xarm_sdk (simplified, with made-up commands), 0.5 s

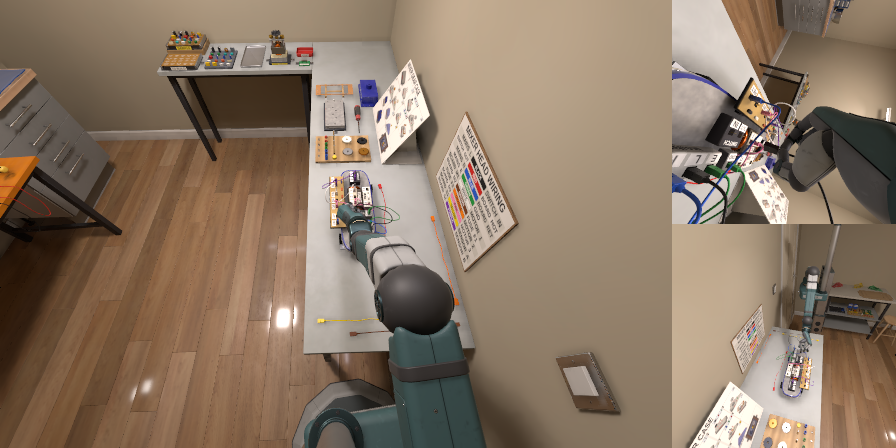R 99 758 175, 58 63 -52, -74 67 -2, 0, tips 17 44 107, 19 56 109, 6 45 62. Base. Head 82 58. Camera -51 242 930, 7 52 -85, 99 -14 0
arm.set_servo_cartesian([99.1, 757.9, 175.1, -178.1, 58.5, -130.5])
arm.set_gripper_position(0)
arm.move_thumb(17.5, 43.6, 107.3)
arm.move_index(18.5, 55.6, 108.6)
arm.move_middle(6.4, 45.5, 62.3)
base.move(0.0, 0.0, 0.0)
head.move(82.0, 58.1)

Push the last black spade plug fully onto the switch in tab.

arm.set_servo_cartesian([101.8, 762.8, 151.9, -179.4, 57.1, -132.3])
arm.move_thumb(19.6, 57.9, 97.1)
arm.move_index(21.6, 41.9, 99.7)
arm.move_middle(6.5, 45.6, 61.9)
